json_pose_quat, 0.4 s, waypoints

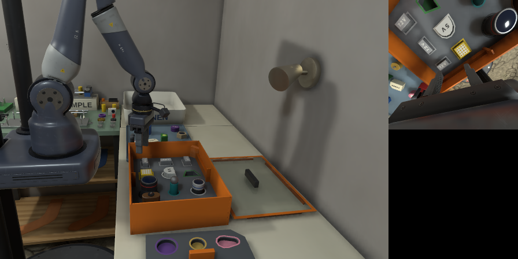R 319 25 122, -1 -1 -100, -37 -93 1, 54. Base. Camera 269 -869 533, 23 90 -36, 97 -22 7
{"arm": {"position": [0.319, 0.025, 0.122], "rotation": [0.005, 0.982, -0.187, -0.002], "gripper": 0.054}, "base": [0.000, 0.000, 0.000]}

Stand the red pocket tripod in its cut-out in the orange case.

{"arm": {"position": [0.298, 0.184, 0.119], "rotation": [0.001, 0.950, -0.311, -0.002]}}
